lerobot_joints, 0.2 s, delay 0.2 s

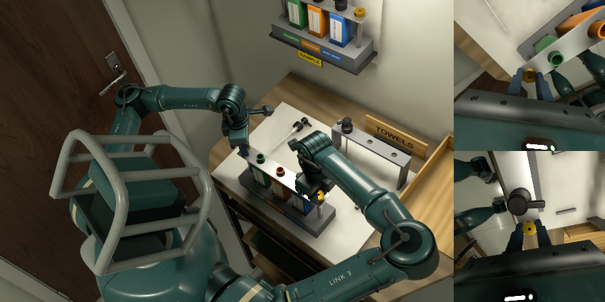R joints 106 32 -104 107 -78 81 -16, 419 -98 179, -1 0 -100, 100 -2 -1, 25. L joints 84 42 -78 110 -91 100 17, 423 158 179, 0 1 -100, -77 -64 0, 27. Torso joints 406. Base. Camera -20 -464 1203, 32 51 -80, 66 -72 -20
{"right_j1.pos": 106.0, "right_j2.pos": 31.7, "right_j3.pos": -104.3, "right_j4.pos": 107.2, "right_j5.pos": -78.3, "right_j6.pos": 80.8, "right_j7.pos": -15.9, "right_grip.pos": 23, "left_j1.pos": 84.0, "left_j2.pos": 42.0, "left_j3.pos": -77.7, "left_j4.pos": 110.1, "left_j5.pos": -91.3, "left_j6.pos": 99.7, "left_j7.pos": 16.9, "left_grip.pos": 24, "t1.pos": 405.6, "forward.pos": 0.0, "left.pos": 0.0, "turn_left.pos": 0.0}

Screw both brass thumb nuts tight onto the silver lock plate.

{"right_j1.pos": 108.3, "right_j2.pos": 30.9, "right_j3.pos": -107.2, "right_j4.pos": 107.1, "right_j5.pos": -76.9, "right_j6.pos": 78.7, "right_j7.pos": 35.3, "right_grip.pos": 18, "left_j1.pos": 84.8, "left_j2.pos": 42.2, "left_j3.pos": -78.7, "left_j4.pos": 110.1, "left_j5.pos": -90.9, "left_j6.pos": 98.7, "left_j7.pos": -35.3, "left_grip.pos": 17, "t1.pos": 405.4, "forward.pos": 0.0, "left.pos": 0.1, "turn_left.pos": 0.0}
